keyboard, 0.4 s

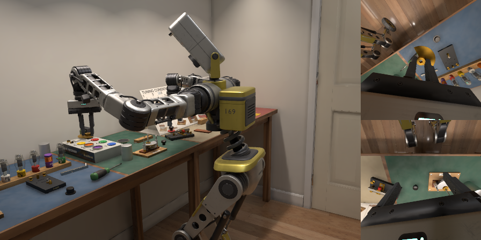R -42 353 1589, 0 100 0, -41 0 -91, 110. L -353 282 1154, 0 100 0, -99 0 -13, 21. Base. Camera 501, -1 21 98, 100 4 0

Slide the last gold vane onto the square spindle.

R> d28 f1 w67 e23 L> d31 f13 w72 q17 x8
